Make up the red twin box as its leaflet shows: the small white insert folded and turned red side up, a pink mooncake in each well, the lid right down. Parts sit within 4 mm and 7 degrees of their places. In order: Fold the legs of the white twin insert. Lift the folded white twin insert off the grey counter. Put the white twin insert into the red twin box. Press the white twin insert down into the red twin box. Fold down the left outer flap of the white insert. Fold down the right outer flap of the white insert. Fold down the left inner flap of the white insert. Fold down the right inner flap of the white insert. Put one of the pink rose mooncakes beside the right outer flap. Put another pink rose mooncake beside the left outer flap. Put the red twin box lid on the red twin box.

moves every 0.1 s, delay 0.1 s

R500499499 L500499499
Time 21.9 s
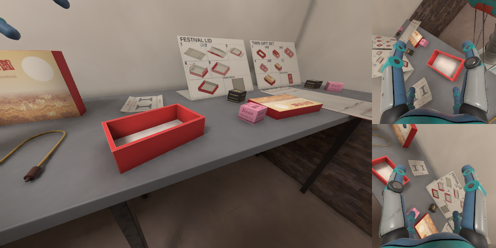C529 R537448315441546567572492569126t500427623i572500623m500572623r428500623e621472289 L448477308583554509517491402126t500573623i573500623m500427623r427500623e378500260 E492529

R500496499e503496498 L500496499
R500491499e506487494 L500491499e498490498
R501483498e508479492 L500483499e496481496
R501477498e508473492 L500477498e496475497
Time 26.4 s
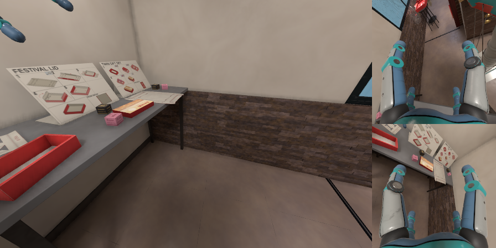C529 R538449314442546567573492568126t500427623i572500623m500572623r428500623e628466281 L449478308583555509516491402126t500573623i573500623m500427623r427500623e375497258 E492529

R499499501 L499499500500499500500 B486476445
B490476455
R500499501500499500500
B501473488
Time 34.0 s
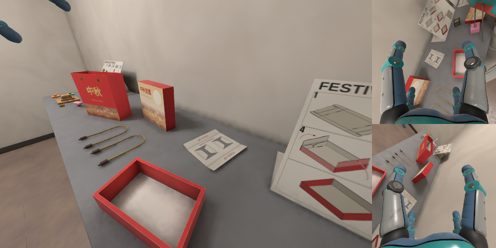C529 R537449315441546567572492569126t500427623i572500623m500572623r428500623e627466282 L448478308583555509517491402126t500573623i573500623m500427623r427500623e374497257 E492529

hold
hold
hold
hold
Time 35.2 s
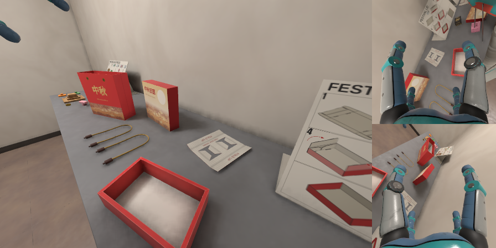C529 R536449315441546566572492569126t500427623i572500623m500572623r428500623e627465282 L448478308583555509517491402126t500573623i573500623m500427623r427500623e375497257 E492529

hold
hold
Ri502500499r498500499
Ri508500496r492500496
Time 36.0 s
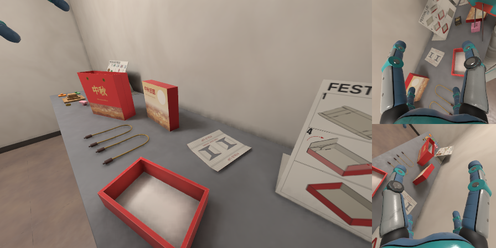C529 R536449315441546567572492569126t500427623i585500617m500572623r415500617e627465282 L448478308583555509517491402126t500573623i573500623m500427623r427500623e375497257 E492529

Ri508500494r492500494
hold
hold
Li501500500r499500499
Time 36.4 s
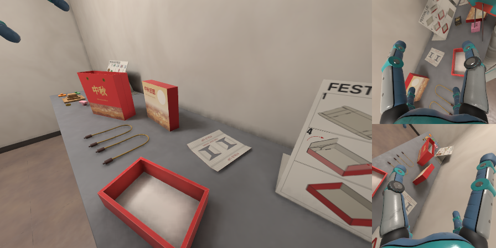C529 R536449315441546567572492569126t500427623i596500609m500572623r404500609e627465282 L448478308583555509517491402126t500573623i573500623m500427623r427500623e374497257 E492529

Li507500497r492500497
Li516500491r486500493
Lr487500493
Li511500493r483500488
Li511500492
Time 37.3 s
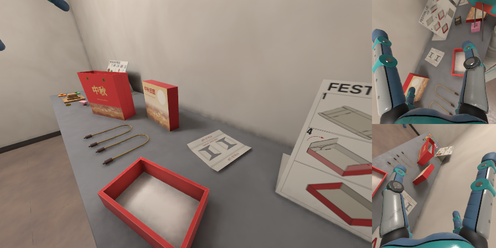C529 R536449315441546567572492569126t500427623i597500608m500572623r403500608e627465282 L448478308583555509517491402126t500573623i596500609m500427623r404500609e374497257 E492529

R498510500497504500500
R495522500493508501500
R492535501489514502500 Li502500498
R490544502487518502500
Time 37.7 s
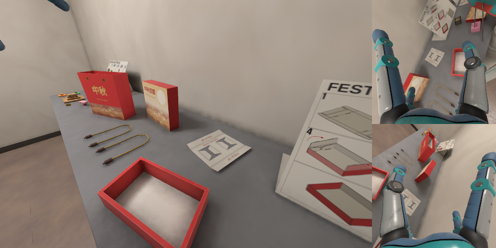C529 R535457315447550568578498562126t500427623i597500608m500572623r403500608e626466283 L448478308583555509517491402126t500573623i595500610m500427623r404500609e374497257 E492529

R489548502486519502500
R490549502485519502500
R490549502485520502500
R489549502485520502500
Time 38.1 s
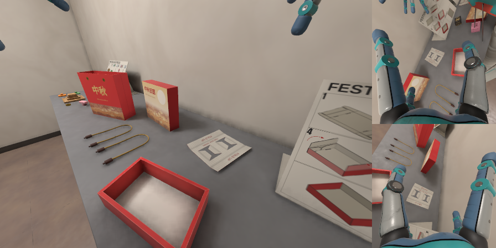C529 R531478317464564568592512537126t500427623i597500608m500572623r403500608e617470291 L448478308583555509517491402126t500573623i595500610m500427623r404500609e374497257 E492529

R489550502484520502500
R489550503484519502500e478519511
R489550503485519502500e481510508
R490549503485520502500e482509507
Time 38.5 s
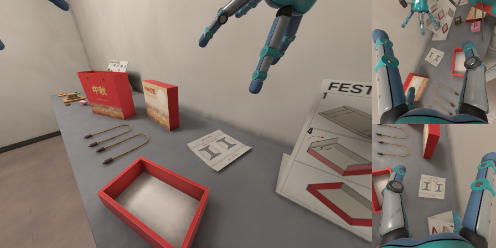C529 R526501318481578560598520504126t500427623i597500608m500572623r403500608e605479298 L448478308583555509517491402126t500573623i595500610m500427623r404500609e374496257 E492529

R490549502485520503500e481518505
R489549503485519503500e481530502
R489549504485519502500
R492548506485519502500
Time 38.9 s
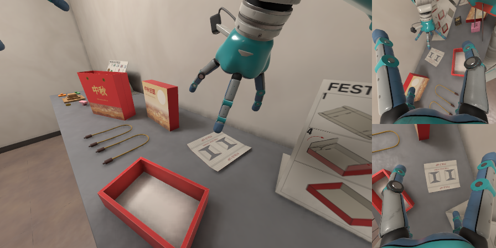C529 R522524320493590544593521471126t500427623i597500608m500572623r403500608e597488300 L448478308583555509517491402126t500573623i595500610m500427623r404500609e374497257 E492529

R496545509485519502500
R504540517485520503500
R513533526486520503500
R520528533486519503500
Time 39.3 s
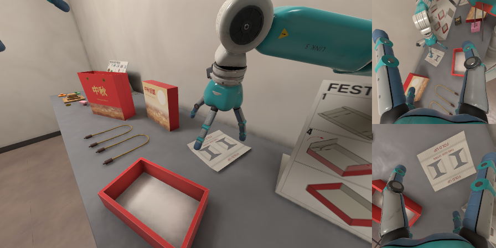C529 R522544325501597523579514441126t500427623i597500608m500572623r403500608e592499298 L448479308583555509517491402126t500573623i595500610m500427623r404500609e375497257 E492529

R524526536486518502500
R521526536488516502500
R514527533491512502500
R508526528495507501500
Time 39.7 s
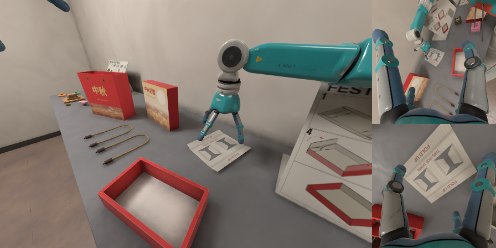C529 R531556340500600503561502421126t500427623i597500608m500572623r403500608e591503297 L448478308583555509517491402126t500573623i595500610m500427623r404500609e374497257 E492529

R503522522
R499516514
R498509508501500500500
hold
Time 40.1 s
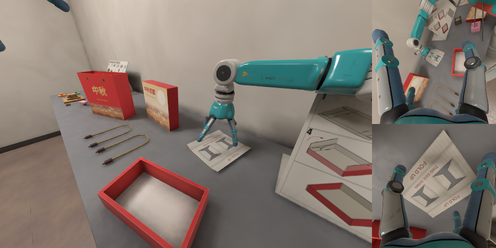C529 R533565348500600499558500419126t500427623i597500608m500572623r403500608e584504298 L448479308583555509517491402126t500573623i595500610m500427623r404500609e374497257 E492529

R500499500
hold
hold
hold
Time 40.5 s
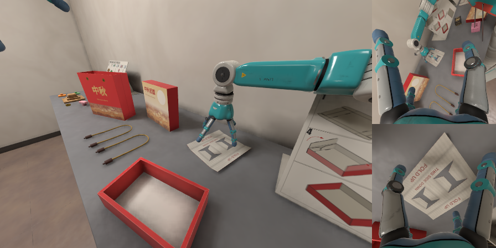C529 R532566349500600500558500419126t500427623i597500608m500572623r403500608e583505298 L448478308583555509517491402126t500573623i595500610m500427623r404500609e374497257 E492529

hold
hold
R500497499
hold
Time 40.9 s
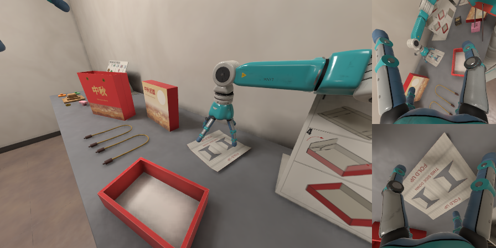C529 R532566349500600500558500419126t500427623i597500608m500572623r403500608e583505298 L448478308583555509517491402126t500573623i595500610m500427623r404500609e374497257 E492529

hold
hold
Rt500487493i502500498m500513494r498500498
Rt500482489m500517490
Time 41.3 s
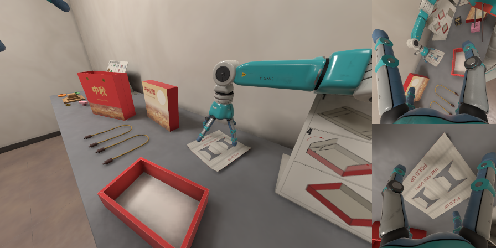C529 R532566349500600500558500419126t500427623i597500608m500573623r403500608e583504298 L448478308583555509517491402126t500573623i595500610m500427623r404500609e374497257 E492529

Ri502500498r498500498
Ri502500498r498500498
hold
hold
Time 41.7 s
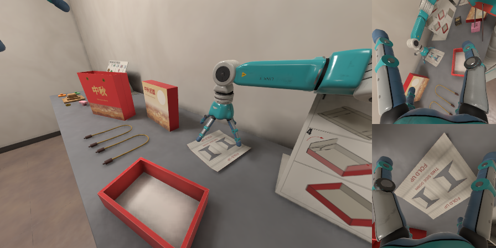C529 R532566349500600500558500419126t500410613i598500607m500588614r402500607e583504298 L448478308583555509517491402126t500573623i595500610m500427623r404500609e374497257 E492529

hold
hold
hold
R501506495
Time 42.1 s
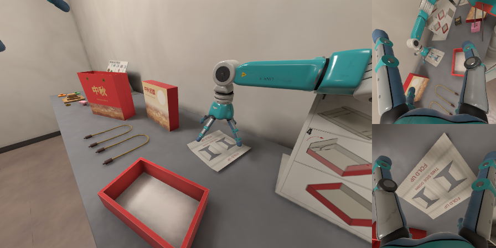C529 R532566349500600500558500419126t500409612i598500607m500589613r402500607e583504298 L448478308583555509517491402126t500573623i595500610m500427623r404500609e374497257 E492529

R502514492500501500500
R503522490
R503525490
R502523493499500499500
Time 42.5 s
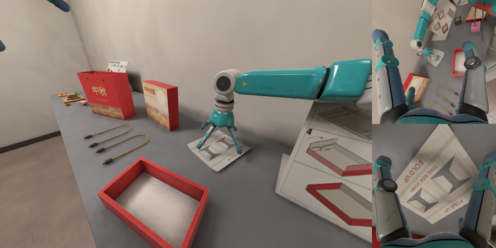C529 R533573346500600500557500418126t500409612i598500607m500589613r402500607e584508297 L448478308583555509517491402126t500573623i595500610m500427623r404500609e374497257 E492529

R501517497
R500510499500500500500
R500505499
hold
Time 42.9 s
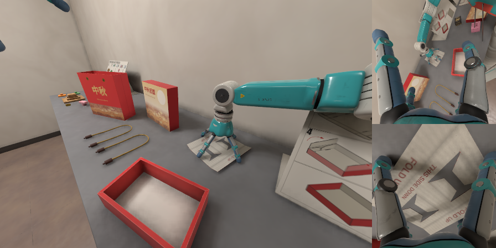C529 R533580345501600499557499418126t500409612i598500607m500590613r402500607e583511295 L448479308583555509517491402126t500573623i595500610m500427623r404500609e375497257 E492529

Rt500501501
Rm500499502
hold
Rt500517509i498500502m500481510r502500502
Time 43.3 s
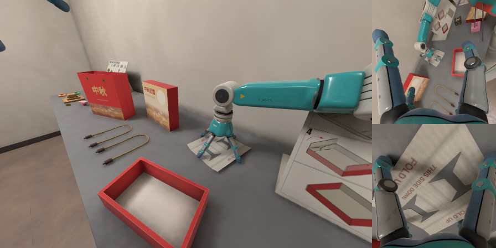C529 R533580345500600499557499418126t500409612i598500607m500591613r402500607e583511295 L448478308583555509517491402126t500573623i595500610m500427623r404500609e374497257 E492529

Rt500528511m500472511
R501500499t500522512m500475512r503500502
R501501499t500521510i496500504m500472511r504500504
Rt500523511i493500506m500467513r505500504
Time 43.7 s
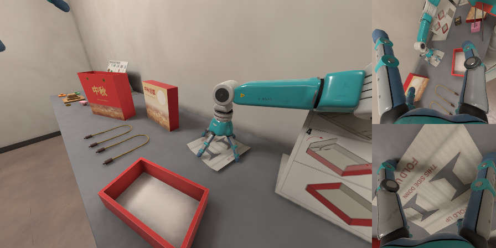C529 R533579345500600500557500418126t500416617i597500608m500586615r405500609e583511295 L448478308583555509517491402126t500573623i595500610m500427623r404500609e375497257 E492529

R502500498r505500504
R502499498t500522509i494500505r505500504
R502499498i494500504r505500504
R502499498500500500500t500520508i495500504r506500504
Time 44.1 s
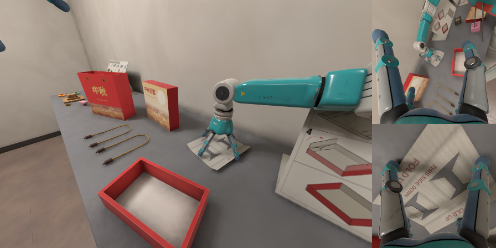C529 R533578345500600500557500418126t500418618i590500614m500585617r410500613e583510296 L448479308583555509517491402126t500573623i595500610m500427623r404500609e375497257 E492529

R502498498
R501499498i495500503r506500504
R501499499i497500502r506500503
R501499500
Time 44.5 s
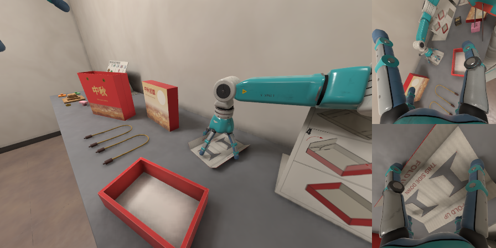C529 R533577345500600500557500418126t500427623i584500618m500576621r416500617e584510296 L448478308583555509517491402126t500573623i595500610m500427623r404500609e374497257 E492529

R501498500t500510503i498500501m500480505r505500503
Rt500510503i499500500r506500503
hold
Rt500511503i498500501r503500501
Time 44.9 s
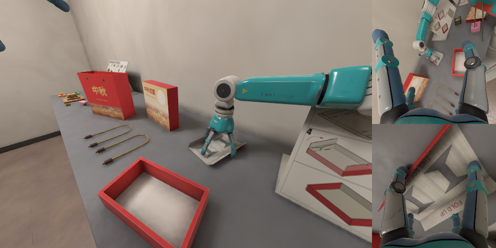C529 R533576345500600500557500418119t500431625i582500619m500564626r422500621e585509296 L448478308583555509517491402126t500573623i595500610m500427623r404500609e375497257 E492529

Rt500510502i496500502r501500500
hold
hold
hold
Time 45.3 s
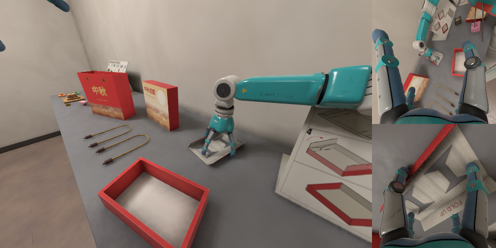C529 R533576345500600500557500418117t500433625i579500621m500563626r425500622e584509296 L448478308583555509517491402126t500573623i595500610m500427623r404500609e375497257 E492529

Rt500510502i498500501m500488502
hold
hold
Rt500511502m500490501
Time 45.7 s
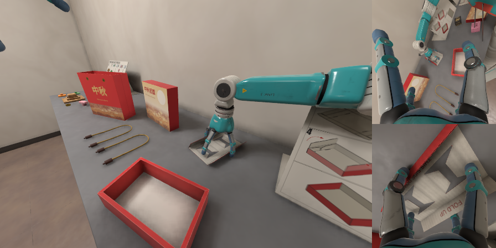C529 R533576345500600500557500418114t500433625i577500621m500560626r424500622e584509296 L448478308583555509517491402126t500573623i595500610m500427623r404500609e375497257 E492529

hold
hold
Rt500510501i499500500m500491501
Rt500509500m500492500
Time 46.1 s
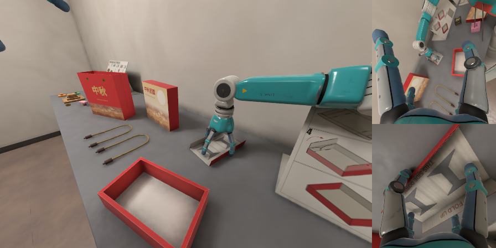C529 R533576345500600500557500418105t500438626i577500622m500556627r424500622e584509296 L448478308583555509517491402126t500573623i595500610m500427623r404500609e375497257 E492529

Ri499500500m500492500
Rt500508500m500491500
R500498499t500511501m500486500
R500497499498500498500t500512501m500485500
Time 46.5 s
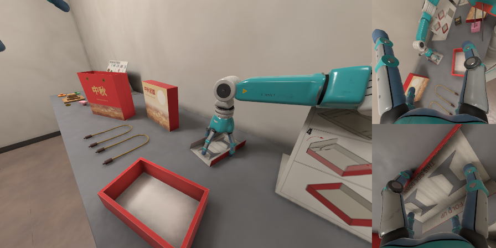C529 R533576345500600500557500418103t500440625i575500622m500556626r424500622e585510296 L448478308583555509517491402126t500573623i595500610m500427623r404500609e374497257 E492529

R499496500496500497500t500514500m500484499
R499496500496500497500m500484499
R499496500t500514500m500483499
R500497500499500499500
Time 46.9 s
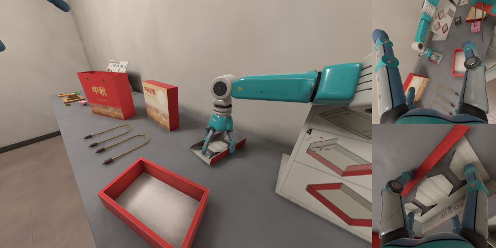C529 R533575345504600495557494418099t500443625i575500622m500555625r424500622e582508297 L448479308583555509517491402126t500573623i595500610m500427623r404500609e375497257 E492529

R500499500500500500500t500509500m500486500
R499502500502500502500t500505500m500493500
R499503501503500503500t500500499m500498500
R499502502504500502500t500498499i502500499m500502499r499500500
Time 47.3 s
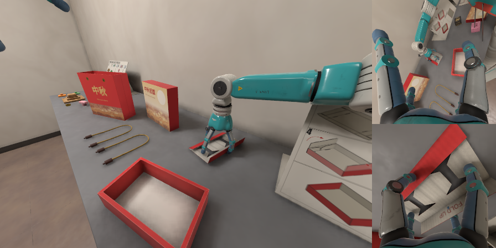C529 R533576345502600497557496418090t500447625i575500622m500551625r424500622e581508297 L448478308583555509517491402126t500573623i595500610m500427623r404500609e375497257 E492529

R499501501503500502500i504500498r496500498
R499501500t500499500i507500497m500502499r493500497
Rt500499500i509500496m500502500r492500496
Rt500498500i509500495m500502500r491500495
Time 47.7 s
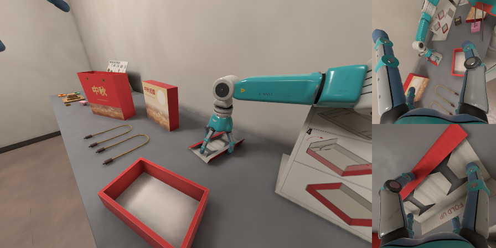C529 R532576346500600500557501418096t500445624i580500620m500554624r420500620e583509296 L448478308583555509517491402126t500573623i595500610m500427623r404500609e374497257 E492529

Rt500498500i507500495m500502500r493500495
Ri506500496r493500495
Rt500499500i505500496m500501500
Ri504500497r495500497
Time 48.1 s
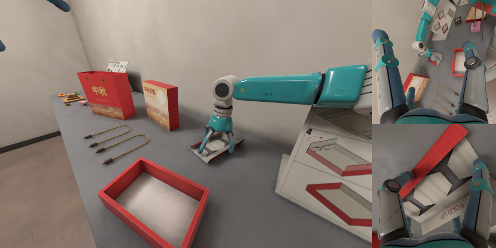C529 R532576346499600500557501418102t500442623i589500614m500557624r411500614e583509296 L448478308583555509517491402126t500573623i595500610m500427623r404500609e374497257 E492529

Ri504500497m500501500
Rr498500498
Rr498500499
Rr498500498
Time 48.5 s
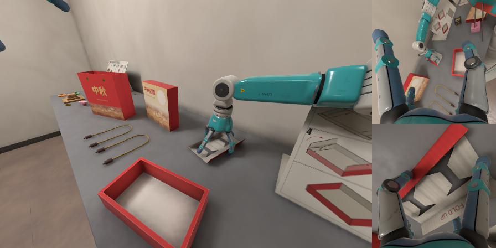C529 R532576346499600500557501418104t500441623i592500612m500558624r408500612e583509296 L448478308583555509517491402126t500573623i595500610m500427623r404500609e374497257 E492529

hold
Rt500500501i499500500r501500501
Rt500501502
Rt500504502
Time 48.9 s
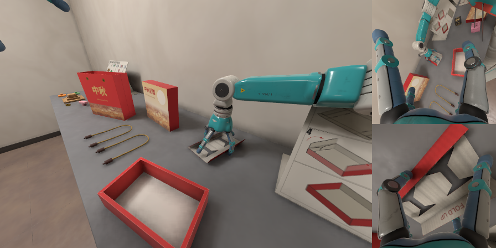C529 R532576346499600500557501418105t500440623i592500612m500558624r406500611e583509296 L448478308583555509517491402126t500573623i595500610m500427623r404500609e374497257 E492529

Rt500505502
Rt500503502
hold
Rt500499501
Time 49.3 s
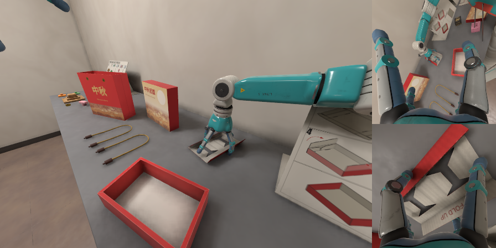C529 R532576346499600500557501418106t500440625i589500615m500559624r408500612e583509296 L448478308583555509517491402126t500573623i595500610m500427623r404500609e375497257 E492529

hold
hold
hold
hold
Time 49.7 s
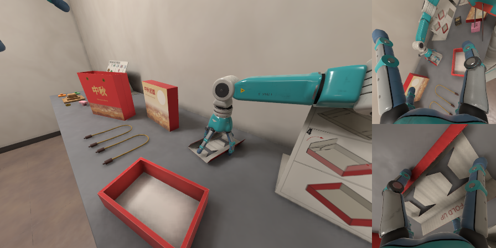C529 R532576346499600500557501418109t500437625i589500615m500559624r408500612e583509296 L448478308583555509517491402126t500573623i595500610m500427623r404500609e375497257 E492529

hold
hold
R500499500t500496499i501500500
R500499500500501499500t500501500m500499500
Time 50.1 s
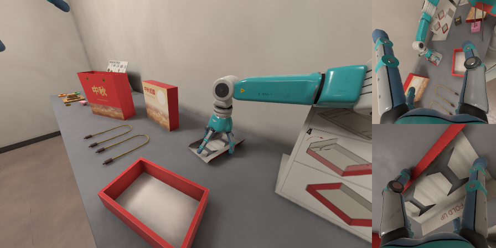C529 R532576346499600500557500418109t500436625i589500615m500559624r408500612e583509296 L448478308583555509517491402126t500573623i595500610m500427623r404500609e375497257 E492529

R499499501t500499500m500502500
Rt500499500m500503500
R500499500499500500500t500497500i498500501m500504500
R500500500t500493499i501500499m500510500r499500499
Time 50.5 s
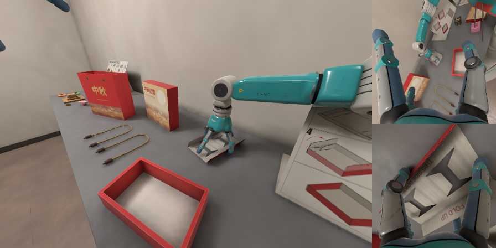C529 R532577347500600500557500418115t500433625i589500615m500561623r408500612e582509296 L448478308583555509517491402126t500573623i595500610m500427623r404500609e375497257 E492529

R500500500499501499500t500493499i505500496m500513500r497500498
R500500500498501498500t500495498i507500495m500512498r497500497
Ri506500495m500506499
Ri504500497m500499500r497500497
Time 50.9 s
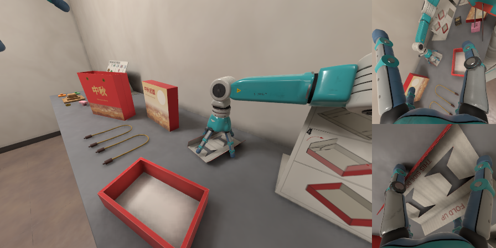C529 R532577347502600498556497417126t500426623i593500611m500575623r407500611e580509297 L448478308583555509517491402126t500573623i595500610m500427623r404500609e375497257 E492529

Rm500497501
Rt500501500
Ri501500499
Rt500502500
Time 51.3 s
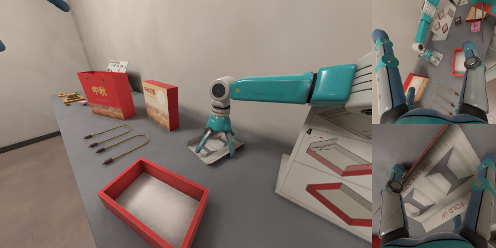C529 R532577347502600497556497417126t500425622i596500609m500574623r404500609e580509297 L448478308583555509517491402126t500573623i595500610m500427623r404500609e374497257 E492529

Rt500507501
R499498500499500499500t500507501
R498497501497500498500t500507501
R498496501496500498500t500504502i499500501m500493503
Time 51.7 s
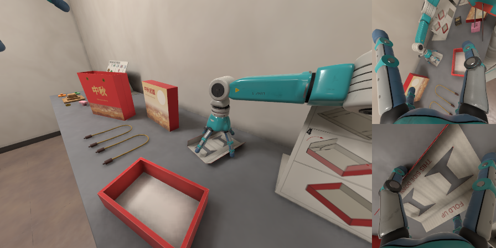C529 R532577347503600496556495417126t500431623i596500608m500573623r404500609e579508297 L448478308583555509517491402126t500573623i595500610m500427623r404500609e374497257 E492529

R499497501497500498500t500507503i496500503m500485504r503500503
R499497501497499497500t500512503i495500504m500478505r505500504
R499498501497499497500t500512503i495500504m500482504r505500504
R499499500497500498500t500513502i495500504m500489502r505500504
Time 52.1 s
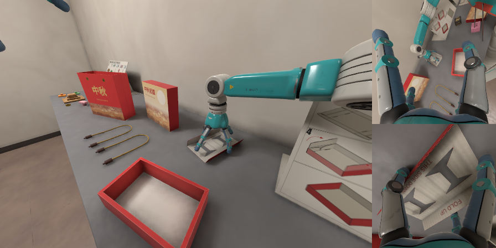C529 R531576348506599492556490418113t500435624i593500611m500561627r407500611e574507298 L448478308583555509517491402126t500573623i595500610m500427623r404500609e374497257 E492529

Rt500513501i495500504m500494500r505500504
Rt500512501i495500504r506500504
Rt500511500i494500504m500494499r506500504
Rt500510500i494500504m500491499r506500504
